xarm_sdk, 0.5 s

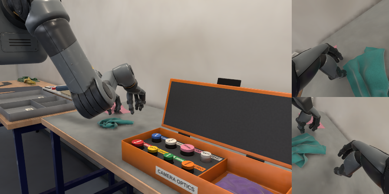R 538 -67 104, 7 2 -100, 94 34 7, 40, tips 17 19 123, 26 75 125, 6 75 124, -13 40 66. L 560 146 48, 2 -1 -100, -97 -22 -1, 37, tips 17 -20 124, 26 -73 125, 6 -74 125, -13 -40 67. Camera -159 -885 397, 67 71 -21, 73 -68 0
right.set_servo_cartesian([537.9, -66.7, 104.5, 175.8, 0.0, 109.6])
right.set_gripper_position(354)
right.move_thumb(16.7, 18.9, 123.4)
right.move_index(26.1, 75.3, 124.5)
right.move_middle(5.6, 75.3, 124.4)
right.move_ring(-13.1, 40.1, 66.3)
left.set_servo_cartesian([560.1, 146.3, 48.4, -179.2, -0.6, -77.1])
left.set_gripper_position(327)
left.move_thumb(16.5, -20.1, 123.6)
left.move_index(25.9, -73.3, 124.6)
left.move_middle(5.6, -73.7, 124.8)
left.move_ring(-13.1, -40.1, 67.3)

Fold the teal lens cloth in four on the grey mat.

right.set_servo_cartesian([537.8, -66.7, 104.4, 175.8, 0.0, 109.6])
right.set_gripper_position(357)
right.move_thumb(16.8, 18.1, 123.4)
right.move_index(26.6, 75.3, 124.5)
right.move_ring(-13.4, 39.8, 66.0)
left.set_servo_cartesian([562.0, 142.1, 38.8, -179.6, -0.5, -73.1])
left.set_gripper_position(328)
left.move_thumb(16.6, -19.5, 123.6)
left.move_index(26.1, -73.2, 124.6)
left.move_middle(5.6, -73.8, 124.8)
left.move_ring(-13.1, -40.2, 67.5)
